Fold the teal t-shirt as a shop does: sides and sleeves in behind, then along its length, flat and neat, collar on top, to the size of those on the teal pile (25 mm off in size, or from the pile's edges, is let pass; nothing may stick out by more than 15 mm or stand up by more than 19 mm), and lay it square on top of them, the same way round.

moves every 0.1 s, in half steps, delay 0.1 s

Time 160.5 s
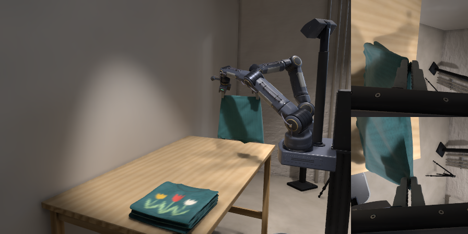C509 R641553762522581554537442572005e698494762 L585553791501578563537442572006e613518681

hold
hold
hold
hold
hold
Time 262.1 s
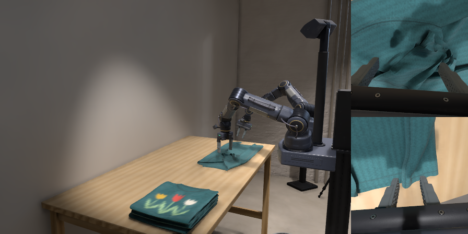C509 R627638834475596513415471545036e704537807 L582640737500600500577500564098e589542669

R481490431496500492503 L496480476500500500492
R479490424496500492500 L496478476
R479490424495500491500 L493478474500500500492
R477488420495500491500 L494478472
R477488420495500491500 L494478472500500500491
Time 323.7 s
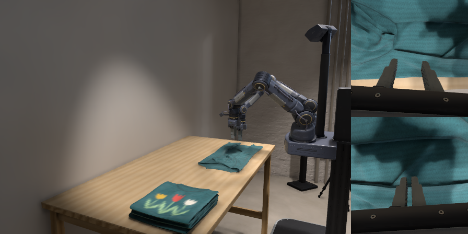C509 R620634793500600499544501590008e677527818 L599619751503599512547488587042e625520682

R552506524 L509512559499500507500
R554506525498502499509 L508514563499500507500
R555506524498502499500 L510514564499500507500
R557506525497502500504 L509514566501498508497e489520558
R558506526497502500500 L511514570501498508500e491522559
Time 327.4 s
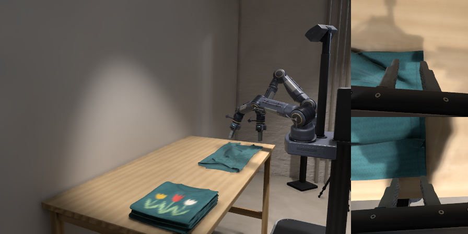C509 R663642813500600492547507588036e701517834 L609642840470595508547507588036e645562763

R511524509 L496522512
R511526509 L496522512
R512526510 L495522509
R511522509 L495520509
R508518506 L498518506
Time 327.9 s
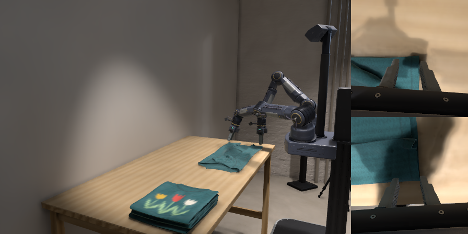C509 R665648815500600492547507588036e699520835 L608647844470595508547507588036e650572766

R505512504 L500514500
R503510500 L500508497
R502510497 L501508496
R500512497 L504510495
R500512497 L501510496
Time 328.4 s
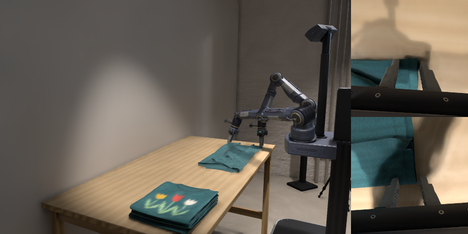C509 R666652816500600492547507588036e697522836 L608651845470595508547507588036e655581768

R500512497 L501512496
R501510498 L502510494
R501508498 L502506494
hold
hold
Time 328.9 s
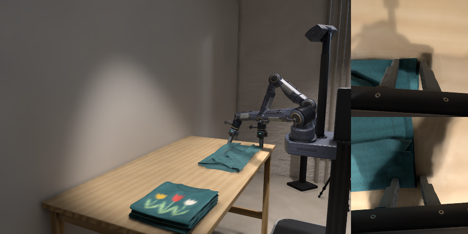C509 R666654816500600492547507588036e695524836 L608654844469595509547507588036e657584768

hold
R501502496500500500496 L501502496500500500495
R499502494500500500492 L499502494500500500490
R498502493 L499502492500500500490e488496498
R498502493500500500488 L498502490500500500490e484490497
R499502494 L498502490500500500490e483488496
R499502494503502500494 L499500492e484486497
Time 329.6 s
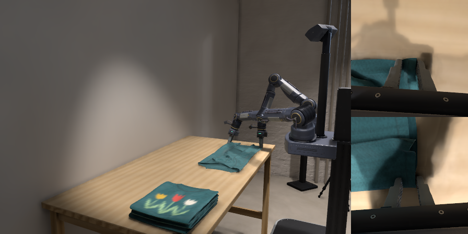C509 R666654815500600492547508588025e694524836 L607654844469595509547507588026e655583768

L500500490
R499502494501500498496 L499500489500500500490
R501502493
R501502493500500500495 L501500493500500500495
R499502492
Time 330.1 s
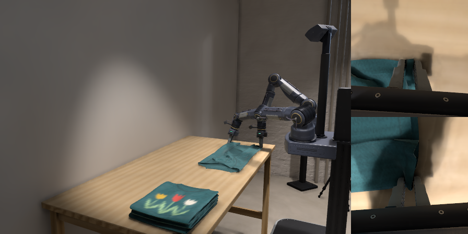C509 R665654814500600492547507588011e693524834 L606654842469595508547508588011e651578766

R499502492500500500494 L499500492501500498494
R499502492500500500494 L499500492501500498494
L499500492
R499502494
hold
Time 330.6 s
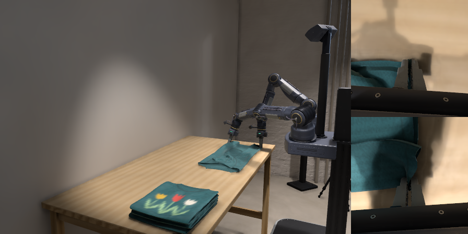C509 R665654814499600492547507588005e693524834 L606654842470595509547507588005e648575765

R501502496500500500490 L501500496500500500490
R501502496
hold
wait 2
R501488496 L501488496
R499474494 L499474494
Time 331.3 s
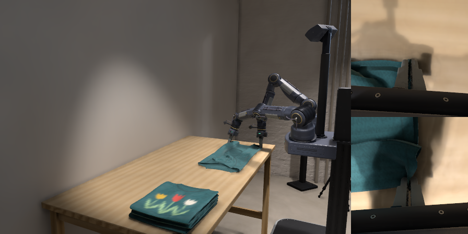C509 R665654813499600492547507588004e692524833 L606654841470595509547507588004e648575765

R499466492501500498500 L498464493503500500500
R499464492 L499462492504500498500
R499462489e526482503 L499460492504500498500
R499462489 L498460490504500498500
R496458489 L497458488504500498500
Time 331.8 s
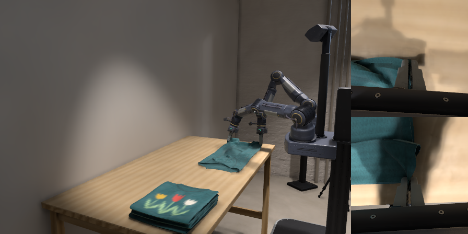C509 R664646812500600493547506588004e698519833 L605646840470595511547505588004e644566762

R494456485 L496454486504500498500
R492454481501500498500 L494452482504500498500
R492454478 L492452478504498498500
R490454474 L490454474504498498500
R490452471 L488450473507500498500e472458462
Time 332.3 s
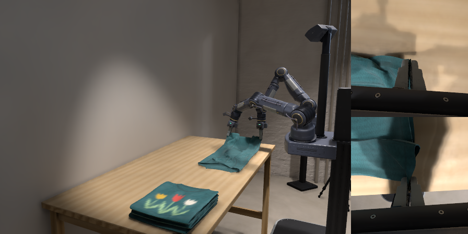C509 R662633808500600493547506588004e705511829 L603633836472595514547501588004e638551755

R488450470501500498500 L487450472e474462462
R487450469 L487452472505500497500e478464460
R485452468 L487452469505500497500e482462462
R483454466 L485452468507500498500e480464458
R483452463503500500500 L485452465507500498500
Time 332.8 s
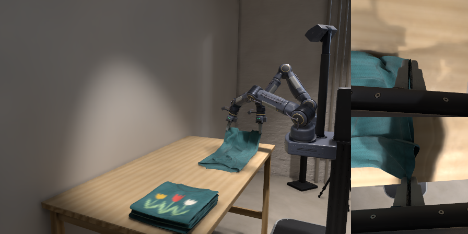C509 R659622801501600494547505588004e708506826 L600622830473595519547496588004e633542746

R483452461 L483452463507500498500
R481452459 L483450461507500498500
R481454459501500498500 L481454459507500498500
R481456457 L481456459507500498500
R481458457 L480458458508500496500
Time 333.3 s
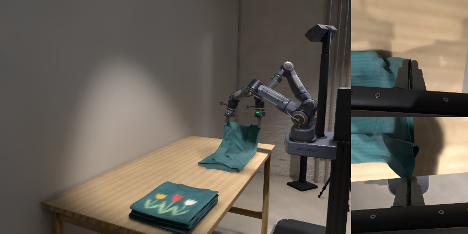C509 R654609791501600495547503588004e709503820 L595609821475594525547490588004e628532733

R479460455 L480458458
R479462455 L480460458505500497500
R479464455501500498500 L481462457507500498500
R481464457 L481466457507500498500
R481466454 L479466455
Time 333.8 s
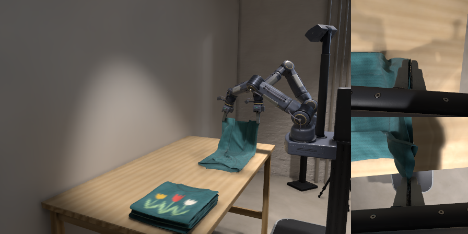C509 R647598779502600496547502588004e705501814 L589598809477592531547483587004e626524717

R479468455502500501500 L480466458504500498500e492492455
R481470457 L481468459505500497500e492494455
R481470457501500498500 L480470458504498498500e494494457
R480472458 L481472459504500498500e498492460
R481474459 L481474459504500498500e500492462
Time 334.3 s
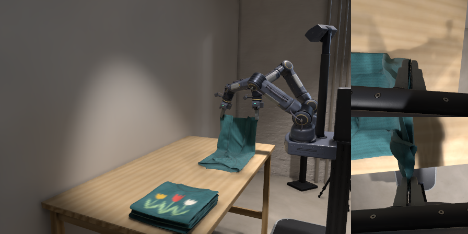C509 R642591768503600497547501588004e701501809 L584591799479592534546479586004e625522707

R483478461 L483476461504500498500e499494463
R483478461502500501500 L483478463503500500500
R483480463 L483478463503500500500
R485482465 L485482465504500498500
R486484466e477512484 L485482468
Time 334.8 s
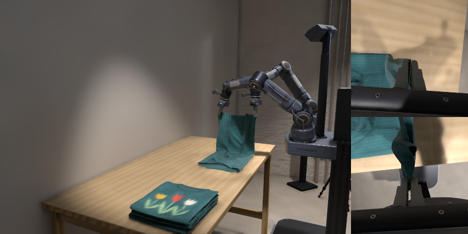C509 R636585758503600498547500588004e696502803 L578585789480591537546475585004e625519697

R488486470 L487484472503500500500
R488486473 L487486474
R490488477 L490488477503498500500
R496492486 L496492486
hold
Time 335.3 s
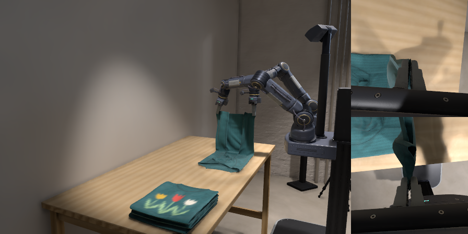C509 R632581750503600498547500588004e691504798 L574581781480590539545473585004e626518691

R502498501
hold
R503500500501500498500
hold
L504498501
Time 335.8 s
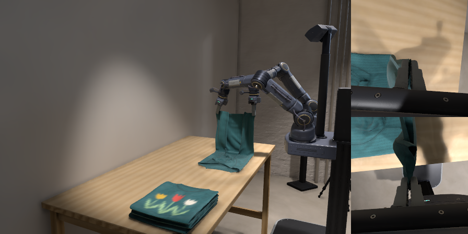C509 R632581750503600498547500588004e690504798 L574581780480590539545473585004e626518690

L506498502
R503498502
hold
hold
R503498500
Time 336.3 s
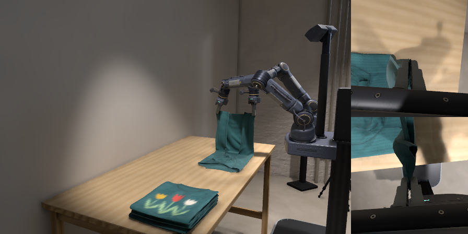C509 R632581750503600499547500588004e690504798 L574581781480590539545473585004e626518691

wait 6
R503498502 L503498502
R505498504 L505498504 B500501500
R506500505 L506498505 B500503500
R506500505 L506500505 B500504500
R505498507 L505500507 B500504500
R507498511 L505498509 B500505500
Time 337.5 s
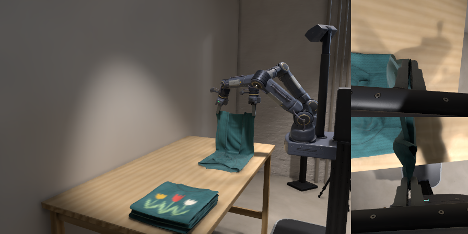C509 R632581750503600499547500588004e691504797 L574581781480590539545473585004e625518690

R508498512 L508496512 B500506500
R510498510 L510498510 B500506500
R510498510 L510500513 B500507500
R510498513 L510498516 B500508500
R510500516 L510498516 B500509500
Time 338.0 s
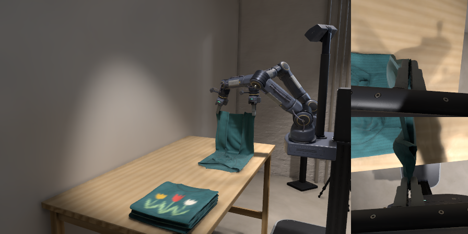C509 R632581750503600499547500588004e691503797 L574581781480590539545473585004e624518690

R512500517 L512498514 B500510500
R513498518 L512498517 B500510500
R513498518 L513496518 B500511500
R512498520 L514498521 B500511500
R512498523 L514498521 B500512500
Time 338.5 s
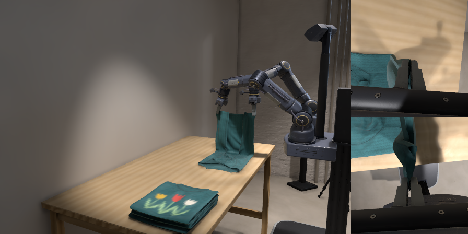C509 R632581750503600498547500588004e692502795 L574581781480590539545473585004e622518688

R515500522 L514498521 B500513500
R515500522 L517498524 B501514500
R515498522 L517498524 B501514500
R516498525 L514498524 B500514500
R517498527 L516498525e493510518 B500514500
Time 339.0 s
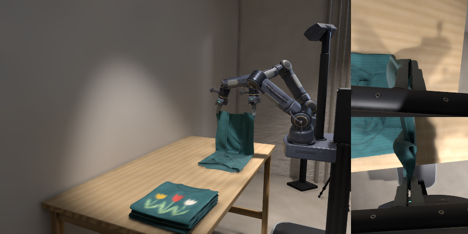C509 R632581750503600498547500588004e694500791 L574581781480590539545473585004e618518687

R517498527 L519496528 B500515500
R516498525 L517498527 B500516500
R517500529 L516500528 B500517500
R519498528 L517498527 B500517500
R519498531 L517498529 B500517500
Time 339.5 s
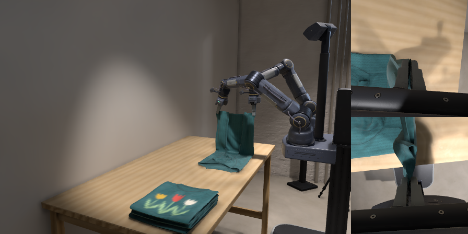C509 R632581750503600498547500588004e695499788 L574581781480590539545473585004e615519685

R517498529 L519498531 B500517500
R519500528 L519498528 B500517500
R519500531 L519498531 B500518500
R517498529 L517498529 B501518500
R517498529 L519498531 B501518500
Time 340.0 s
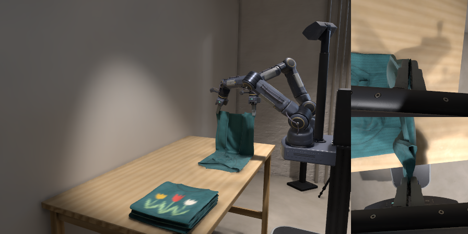C509 R632581750503600498547500588004e697497783 L574581781480590539545473585004e611520684

R517498529e522500515 L517498529 B500517500
R521500532 L520498529 B500518500
R521498532 L522498530 B500518500
R519498528 L517498529 B500518500
R517498529 L517500529 B500518500
